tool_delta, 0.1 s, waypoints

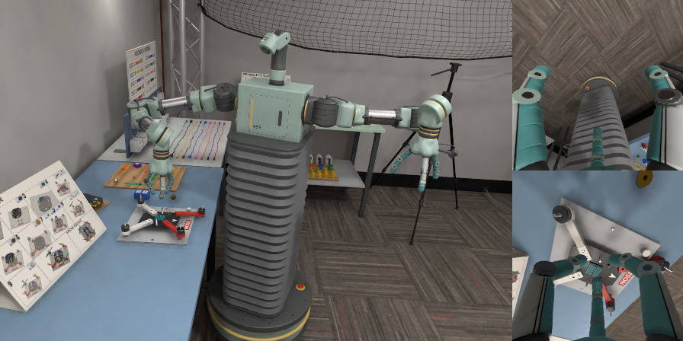R -331 700 1298, -5 100 -3, 99 5 -12, 38, tips 0 -27 147, 24 14 146, -24 13 146. L 583 506 1154, 0 100 0, -20 0 -98, 142, tips 0 82 147, 71 -41 147, -71 -41 147. Base. Camera 810, 3 41 91, 100 -6 0

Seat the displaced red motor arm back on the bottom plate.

R510579496503497483501t500500500i500500500m500501500 L500499500500500501500
